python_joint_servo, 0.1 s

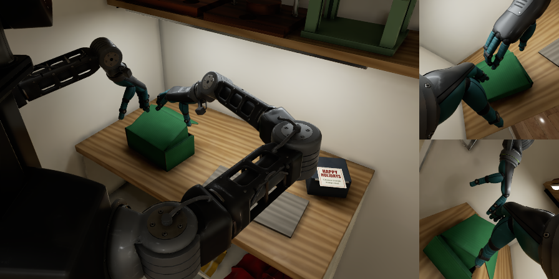R joints 93 49 -96 83 128 -38 -55, 658 -158 179, 28 24 -93, 34 88 33, 96, tips 15 -12 123, 21 105 124, 4 106 125, -13 107 121. L joints 93 8 -81 60 80 -77 22, 641 -34 198, -22 10 -97, -84 49 24, 96, tips 15 12 123, 21 -102 125, 4 -106 125, -12 -107 122. Torso joints 426. Base. Camera -278 -326 778, 80 4 -60, 5 -100 0
right.servo_j([1.618, 0.859, -1.667, 1.457, 2.232, -0.667, -0.965])
right.gripper.move(0.096)
right.move_thumb(0.015, -0.012, 0.123)
right.move_index(0.021, 0.105, 0.124)
right.move_middle(0.004, 0.106, 0.125)
right.move_ring(-0.013, 0.107, 0.121)
left.servo_j([1.615, 0.143, -1.421, 1.047, 1.400, -1.345, 0.385])
left.gripper.move(0.096)
left.move_thumb(0.015, 0.012, 0.123)
left.move_index(0.021, -0.102, 0.125)
left.move_middle(0.004, -0.106, 0.125)
left.move_ring(-0.012, -0.107, 0.122)
torso.move(0.426)
base.move(0.000, 0.000, 0.000)

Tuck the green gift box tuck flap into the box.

right.servo_j([1.495, 0.919, -1.575, 1.504, 2.302, -0.518, -1.058])
right.move_thumb(0.015, -0.012, 0.124)
right.move_index(0.021, 0.106, 0.124)
right.move_ring(-0.013, 0.106, 0.122)
left.servo_j([1.615, 0.141, -1.420, 1.043, 1.403, -1.346, 0.382])
left.move_index(0.021, -0.105, 0.124)
left.move_ring(-0.012, -0.106, 0.121)
